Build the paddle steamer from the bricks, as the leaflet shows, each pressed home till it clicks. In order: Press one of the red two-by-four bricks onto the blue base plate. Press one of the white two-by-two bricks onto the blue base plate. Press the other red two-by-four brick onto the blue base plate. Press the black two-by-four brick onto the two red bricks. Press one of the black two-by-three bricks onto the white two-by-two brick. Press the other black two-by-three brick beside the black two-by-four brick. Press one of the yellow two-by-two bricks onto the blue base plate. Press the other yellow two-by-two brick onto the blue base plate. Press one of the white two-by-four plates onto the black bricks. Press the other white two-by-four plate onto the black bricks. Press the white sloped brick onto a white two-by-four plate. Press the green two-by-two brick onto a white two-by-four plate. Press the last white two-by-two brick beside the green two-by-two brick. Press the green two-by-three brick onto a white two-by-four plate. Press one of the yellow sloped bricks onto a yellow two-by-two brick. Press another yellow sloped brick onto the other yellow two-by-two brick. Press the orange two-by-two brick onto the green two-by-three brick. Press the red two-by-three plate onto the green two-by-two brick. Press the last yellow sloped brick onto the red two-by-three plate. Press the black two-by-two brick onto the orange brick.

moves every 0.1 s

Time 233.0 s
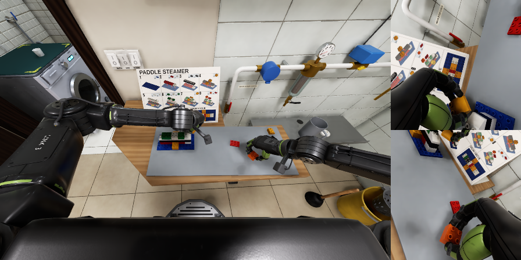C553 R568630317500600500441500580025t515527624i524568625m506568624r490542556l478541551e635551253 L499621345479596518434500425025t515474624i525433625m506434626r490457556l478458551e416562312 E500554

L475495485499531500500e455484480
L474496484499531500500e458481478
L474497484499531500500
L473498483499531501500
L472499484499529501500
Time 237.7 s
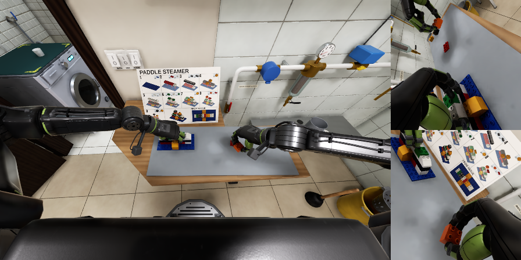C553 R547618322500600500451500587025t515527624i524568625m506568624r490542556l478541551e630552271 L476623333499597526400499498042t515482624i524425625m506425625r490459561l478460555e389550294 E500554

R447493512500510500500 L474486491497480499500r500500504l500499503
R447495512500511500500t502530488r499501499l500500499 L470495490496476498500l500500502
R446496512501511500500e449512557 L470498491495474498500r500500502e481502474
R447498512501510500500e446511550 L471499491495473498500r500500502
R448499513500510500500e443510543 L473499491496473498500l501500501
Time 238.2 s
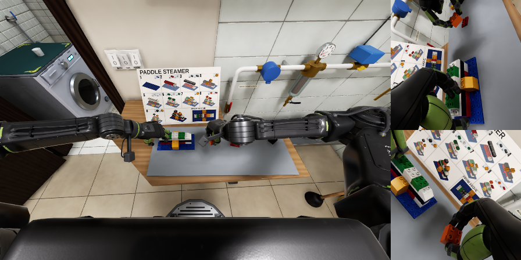C553 R519617330501600500469500595025t514527624i524567625m506568624r489543556l478542551e606559302 L461622328492599515412500453042t515482624i523425625m506425625r490459565l478460558e379550280 E500554

R449499512500511501500e441510535 L474499491496472497500r500501501l501500501
R448498512500511501500e439508529 L474498492496472497500
R448499512500510500500e439506523 L473498491496473496500l500501501
R449499512501509500500 L473499491497473496500
R449498512501509500500 L472499491497473496500
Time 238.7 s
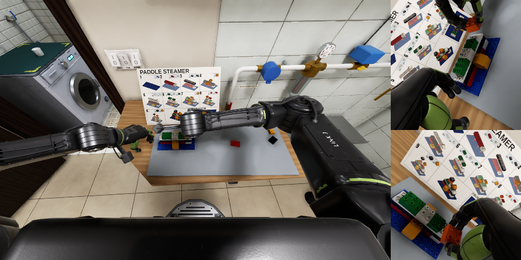C553 R491616337500600500488500599025t514527624i524567625m506568624r489543556l478542551e574563317 L446621323494600504446500416042t515482624i523425625m506425625r490460566l478461559e373551265 E500554

R449499511500508500500 L472499491498474496500
R452501511500507501500e446501502 L473500491498476496500l501500500
R459503510501505501500 L475501491499480496500
R475507506 L482503493500487498500
R491510502 L490504495500494499500
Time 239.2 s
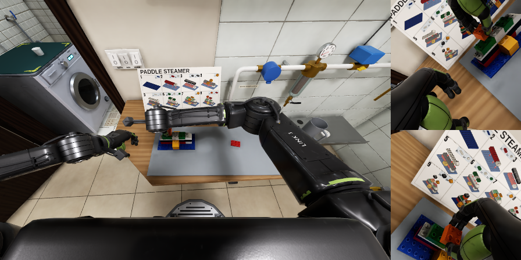C553 R470619342501600500497500600025t514527624i524567625m506568624r489543556l478542551e549565318 L434622319499600501479501402042t515482624i523425625m506425625r490460566l479461559e370550252 E500554

R500507501 L497503497
Rt504530488
hold
L500499499
hold
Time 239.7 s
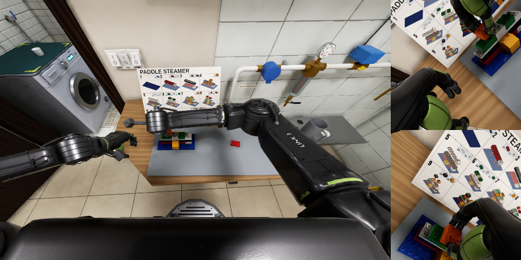C553 R470620342500600500497500600025t514527624i524567625m506568624r489543556l478542551e548566317 L433623319500600500480500402042t515482624i523425625m506425625r490460566l479461559e370550251 E500554

hold
R502499498500501500500 L502499500500499500500
R503499498 L503499500
hold
hold
hold
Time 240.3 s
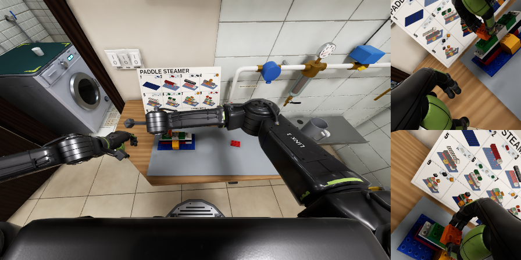C553 R470620342500600500498500600025t514527624i524567625m506568624r489543556l478542551e548566317 L433623319500600500480500402042t515482624i523425625m506425625r490460566l479461559e370550251 E500554

R500499501500501500500
R499500502500502500500
R499502501
R500503500t505530489i497482494
R501503499
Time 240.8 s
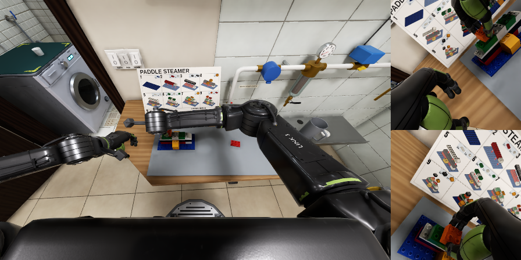C553 R470622343500600500500500600025t515527624i523567625m506568624r489543556l478542551e547567317 L433623319500600500480500402042t515482624i523425625m506425625r490460566l479461559e370550251 E500554

R501503499e499506498
R501502499e499506498
Re499505498
hold
hold
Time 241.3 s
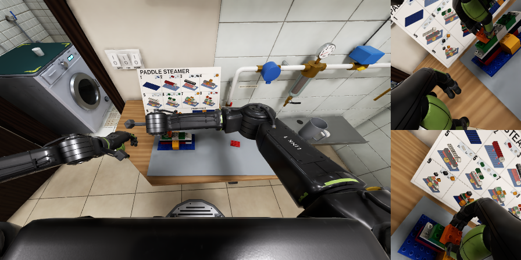C553 R470623343500600500499500600025t515527624i522567625m506567624r489543556l478542551e547570316 L433623319500600500480500402042t515482624i523425625m506425625r490460566l479461559e370550252 E500554

R501502499
R501505499
R501508499
R501511499e499511496
R501511499e499514495
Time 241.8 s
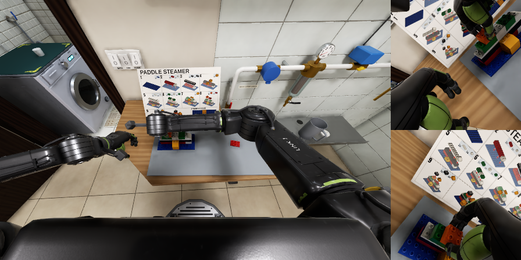C553 R469624343500600501499499600025t514527624i522567625m506567624r489543556l478542551e547571316 L433623320500600501480500402042t515482624i523425625m506425625r490460566l479461559e370550252 E500554

R502513499t504532488i499484495m499487495e499514495
hold
hold
R502508499
R502505499
